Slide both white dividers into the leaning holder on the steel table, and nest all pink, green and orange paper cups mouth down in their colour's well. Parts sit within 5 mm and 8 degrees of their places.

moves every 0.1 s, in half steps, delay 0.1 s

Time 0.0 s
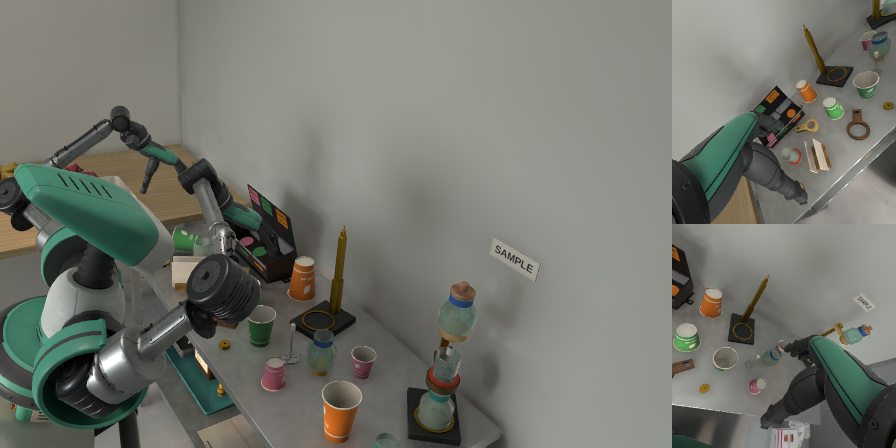C527 R463673550500600500593499536096t515488623i521606624m504606625r487607622l472604602e466642461 L398676630500600500407500463096t515512623i521394624m504394625r487393622l472396602e313679599

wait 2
Li501500500r500511501l500502501
Li502500500m501500500r500542494l502524507
Li502500500m502500500r502563467l506554496
Lr503550448l507561468
Lr502523457l504537454
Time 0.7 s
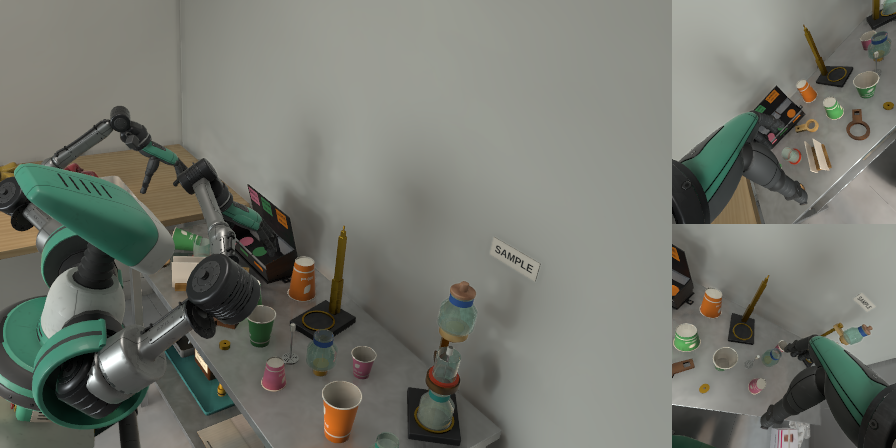C527 R463673550500600500593499536096t515488623i521606624m504606625r487607622l472604602e466642461 L398676630500600500407500463096t515512623i523395624m505394625r488450602l476438605e313679599

Ll502510464
Ll500499484
Lr500500498
Lr500500498
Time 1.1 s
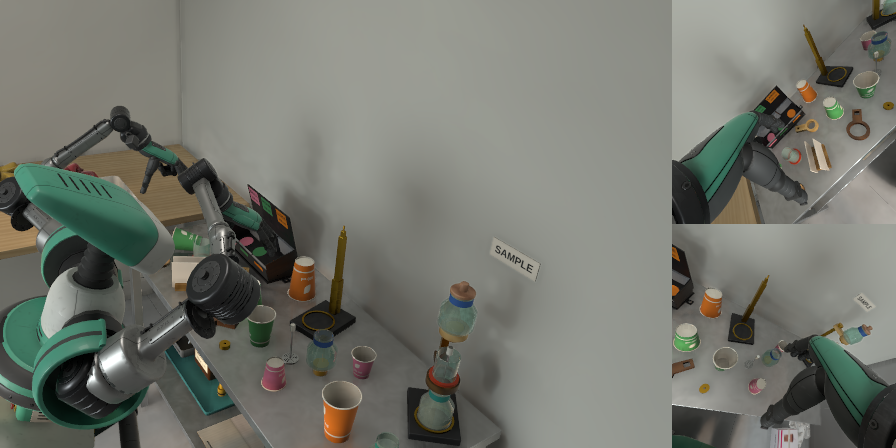C527 R463673550500600500593499536096t515488623i521606624m504606625r487607622l472604602e466642461 L398676630500600500407500463096t515512623i523394624m506394625r490461570l479461561e313679599

Ri501500500r500489501l500498501 Lr500500498
Ri502500500m501500500r500458494l502476507 Lr500500498
Ri502500500m502500500r502437467l506446496
Rm502500500r503450448l507439468
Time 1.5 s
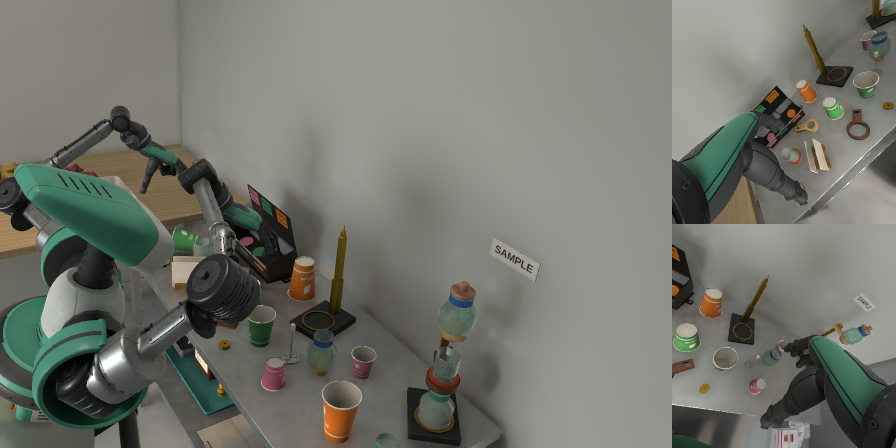C527 R463673550500600500593499536096t515488623i523605624m505606625r488562613l474576609e466642461 L398676630500600500407500463096t515512623i523394624m506394625r490461568l478461560e313679599

Rl505462455 Lr500499499
Rl501489465
Rl500500486 Lr500499499
Rr500501495l501500495 Ll501500499
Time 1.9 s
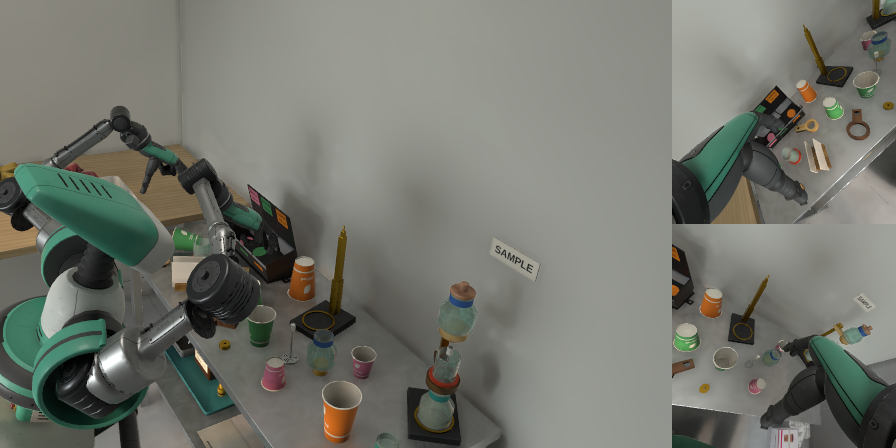C527 R463673550500600500593499536096t515488623i523606624m506606625r490540571l478538564e466642461 L398676630500600500407500463096t515512623i523394624m506394625r490460567l478461560e313679599

R498490499l501501496 L498492499e496492498
R495474497501500498500l500501497e508496506 L496474498501500498500e491472495
R495456497r500500499l500501499e509488509 L495458497e485452494
R496450498e503476508 L495452497e486442497
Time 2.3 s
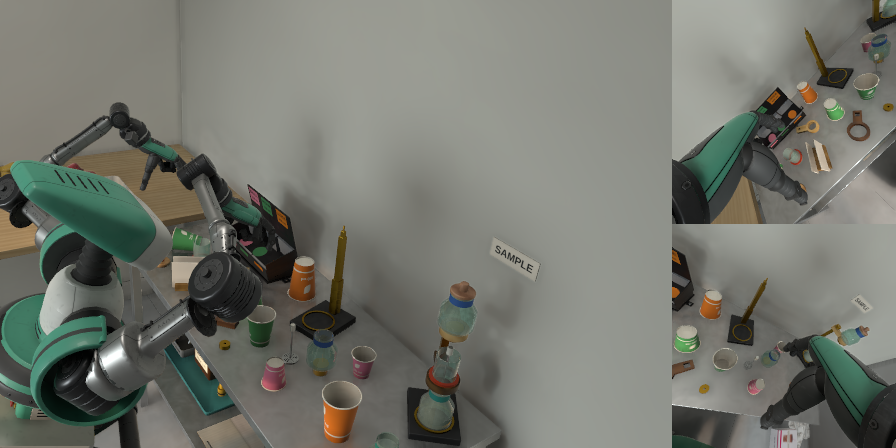C527 R463669550501600501593499536096t515488623i523606624m506606625r490541566l479539560e466641462 L398672630501600501407501463096t515512623i523394624m506394625r490460566l479461559e313677599

R500456500e497472505 L498456499e489440499
R504470502e501478503 L504468502e489446499
R508490502499500502500e504494505 L508486502499500502500e494466499
Re505504503 L506500501
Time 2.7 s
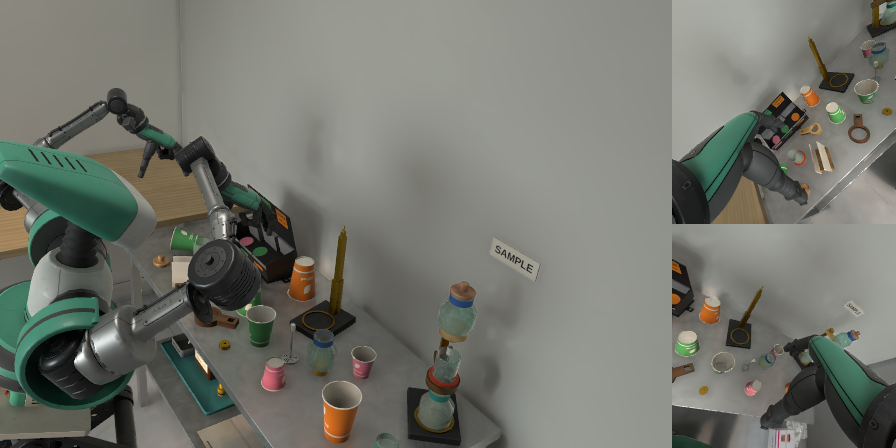C527 R463660550501600501593499536096t515488623i523606624m506606625r490541566l479539560e466635463 L398664630501600501407501463096t515512623i523394624m506394625r490460566l479461559e310663599

hold
hold
R497498501
hold
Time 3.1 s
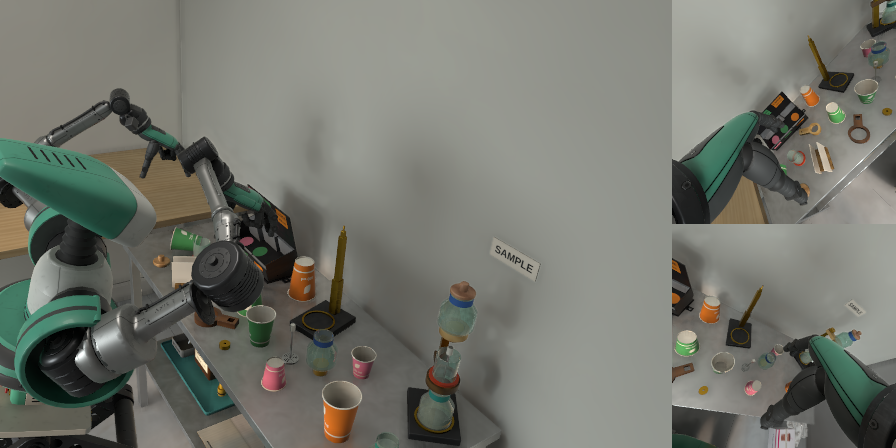C527 R463661550500600500593500536096t515488623i523606624m506606625r490541566l479539560e467637463 L399664630500600500407500463096t515512623i523394624m506394625r490460566l479461559e310663599

B500502501
L500498500 B500508503
B500517506
B501525510
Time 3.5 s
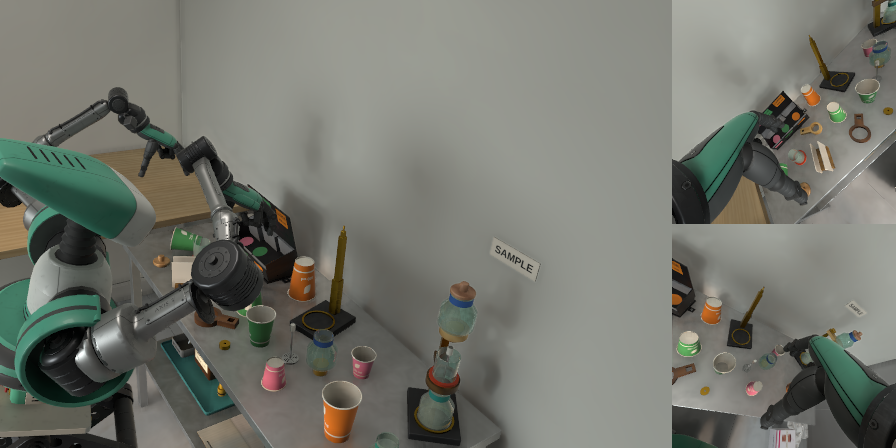C527 R462661553500600501593499536096t515488623i523606624m506606625r490541566l479539560e466636467 L397664633500600501407500462096t515512623i523394624m506394625r490460566l479461559e308663601

B501532513
B501538515
B501543517
B501548519
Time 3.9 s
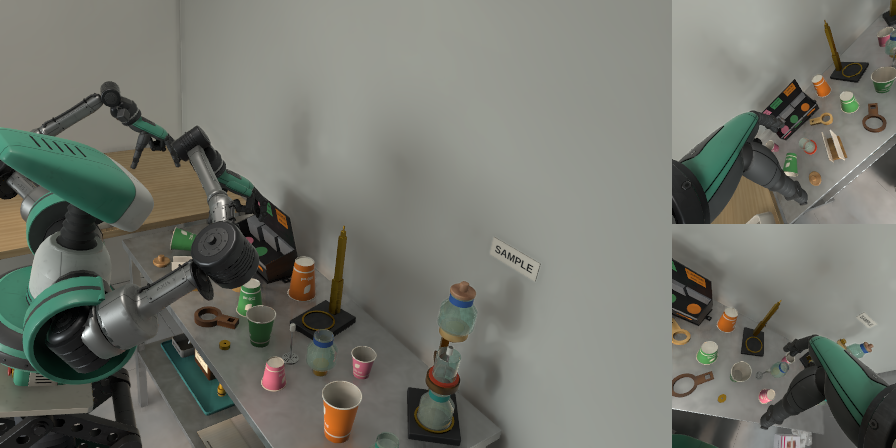C527 R454661573500600501591499541096t515488623i523606624m506606625r490541566l479539560e462636486 L385664649500600501409500458096t515512623i523394624m506394625r490460566l479461559e298663613

B500552521
B500555522
B501557522
R498498499 B501558523
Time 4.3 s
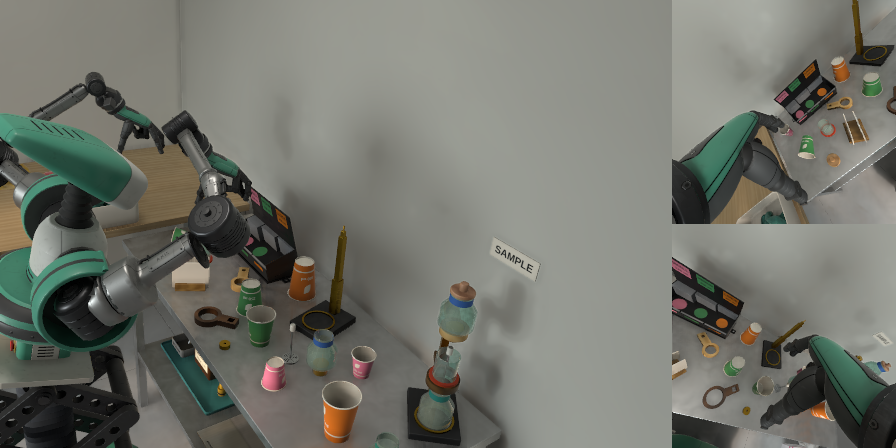C527 R440661600500600501589499546096t515488623i523606624m506606625r490541566l479539560e454636514 L366664672500600500412501453096t515512623i523394624m506394625r490460566l479461559e282663630

B501558523
B501556522
B501553521
B501549520
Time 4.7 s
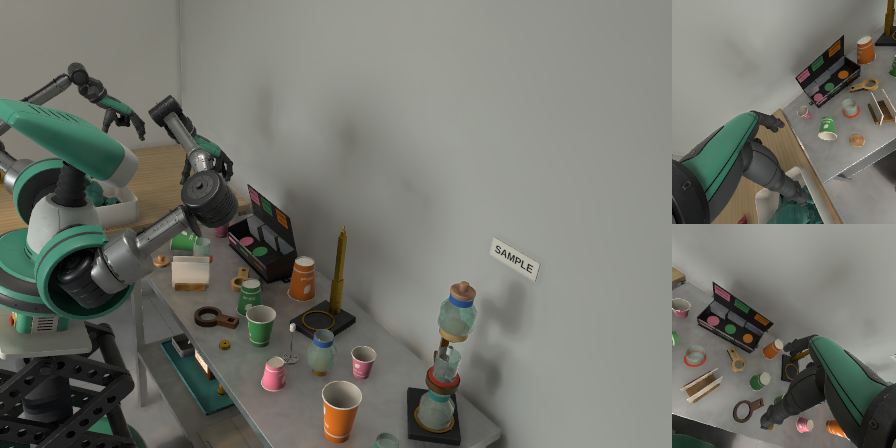C527 R424661627500600500585499552096t515488623i523606624m506606625r490541566l479539560e444636542 L346664694500600500415500447096t515512623i523394624m506394625r490460566l479461559e265663646

B501545518
B501540516
B500534513
B500527510
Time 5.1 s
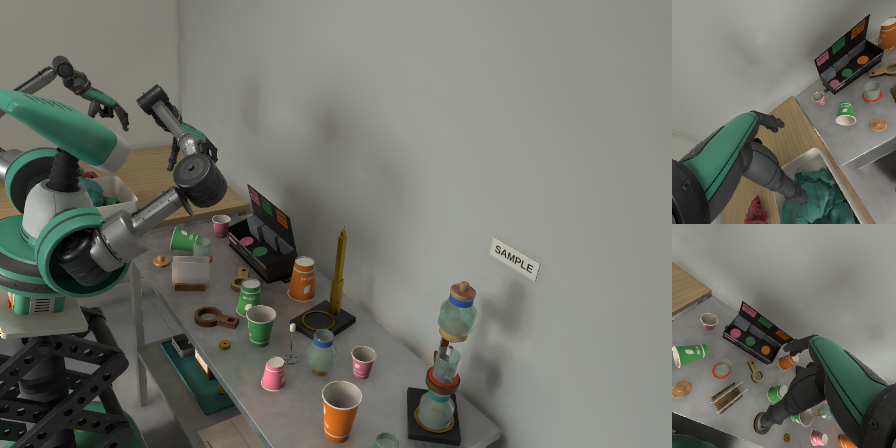C527 R413661644501600500583499556096t515488623i523606624m506606625r490541566l479539560e437636558 L332664707500600500418501443096t515512623i523394624m506394625r490460566l479461559e255663655

B500519507
B501511505
hold
hold
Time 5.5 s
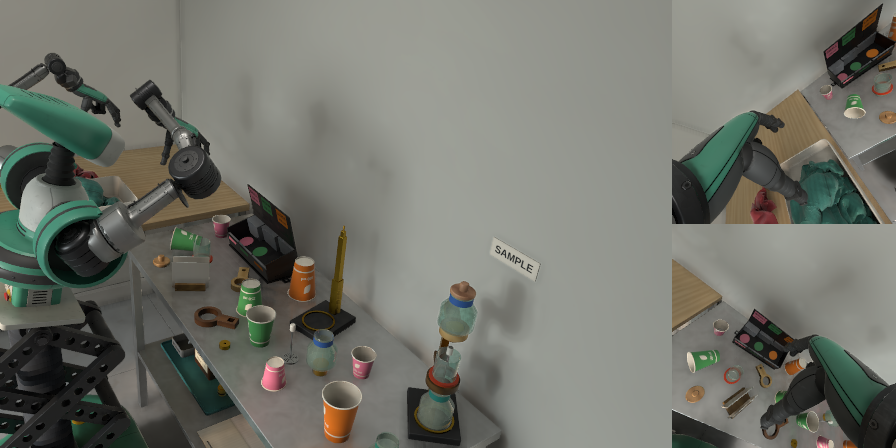C527 R407661651501600500582499557096t515488623i523606624m506606625r490541566l479539560e433636568 L325664713501600500419501442096t515512623i523394624m506394625r490460566l479461559e247663661

hold
hold
hold
hold
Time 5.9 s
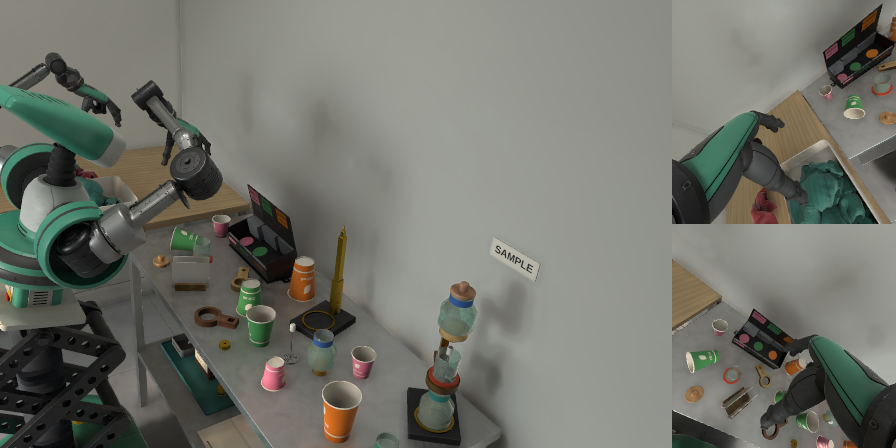C527 R408661651500600501582499557096t515488623i523606624m506606625r490541566l479539560e433636567 L326664713500600501419501442096t515512623i523394624m506394625r490460566l479461559e248663661

hold
hold
hold
hold
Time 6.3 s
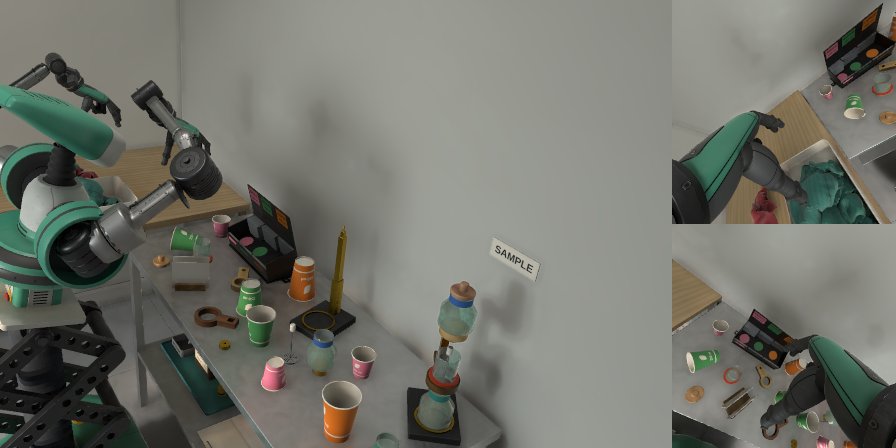C527 R408661651500600501582499557096t515488623i523606624m506606625r490541566l479539560e433636567 L326664713500600500419501442096t515512623i523394624m506394625r490460566l479461559e248663661

L516512486500510500500t500499500i500503501m500501500
L535524471501522498500t500494501i500510501m500507500
L549532458502532496500t500488501i500514501m500512500
L554536452502536496500t500486501i501512500m500512500
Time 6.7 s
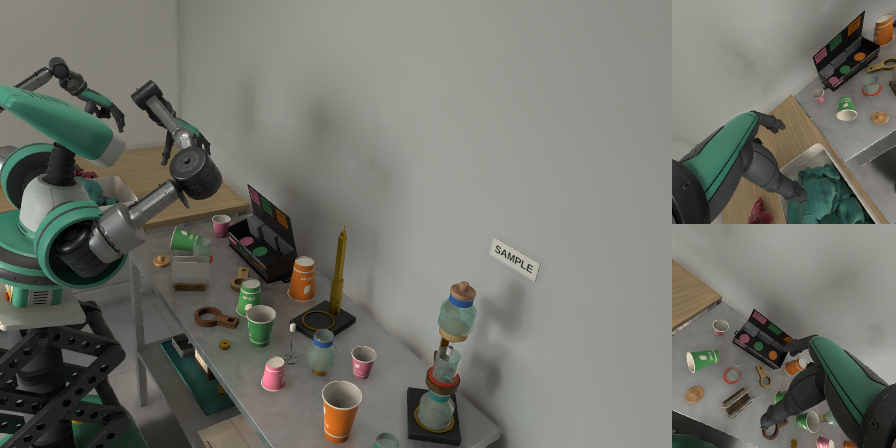C527 R408661651500600501582499557096t515488623i523606624m506606625r490541566l479539560e433636567 L330667709501600501413501450093t515508624i523402626m506398625r490460566l479461559e248664661

L556538453504538497500t500488500i501511500m500512500
L555538454504540497500t500488500i500511500m500512500
L553536453502540496500t500487500i500511500m500512500
L553536455501538498500t500487500i500511500m500512500
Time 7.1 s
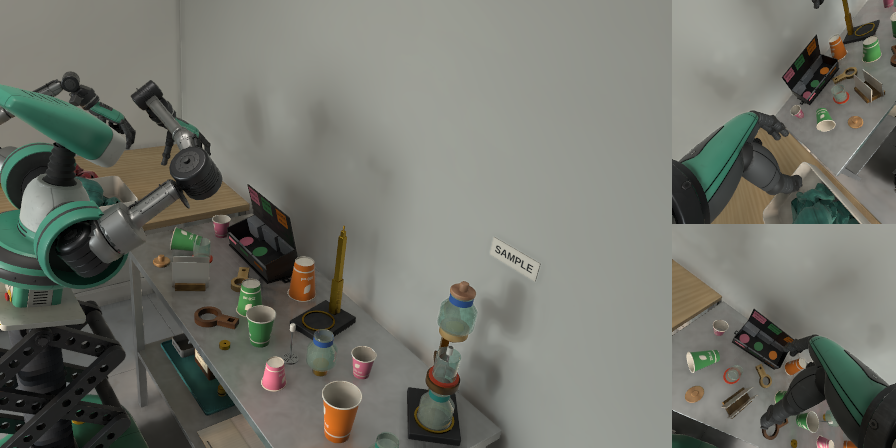C527 R408661651500600501582499557096t515488623i523606624m506606625r490541566l479539560e433636567 L343676699503600503403504478061t515492624i524417626m506414625r490460566l479461559e249667665

L552536457501538498500t500489500i500512500m500512500
L552534457502540496500t500491500i500512500m501512500
L549534458502540496500t500491500i500506500m501507500
L549534458502538496500t500497500i500504500m500505500
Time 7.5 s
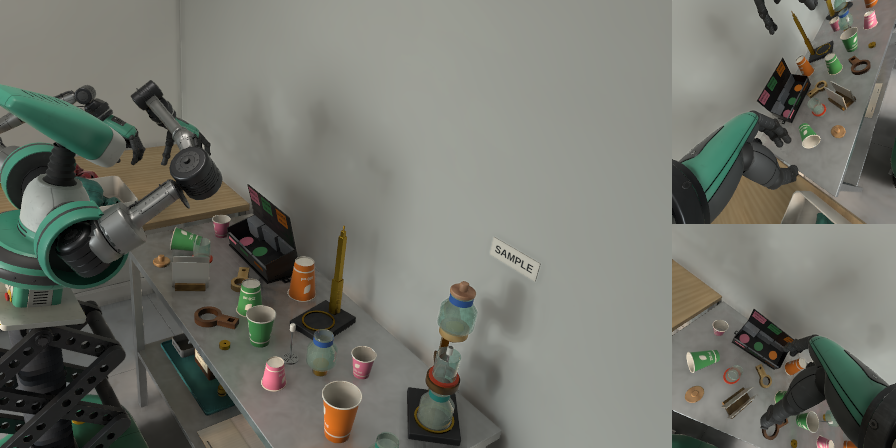C527 R408661651500600501582499557096t515488623i523606624m506606625r490541566l479539560e433636567 L355684689505600504401505510031t515477625i524432626m507430625r490460566l479461559e254669673

L549534458502538496500t500497500m500503500
L548532460502538496500t500497499i500503499m500502499
L548532460502540496500t501489497i499506498m500506498r500500498l500500498
L548532460502540496500t500498500i500501500m500501500r500500499l500499500
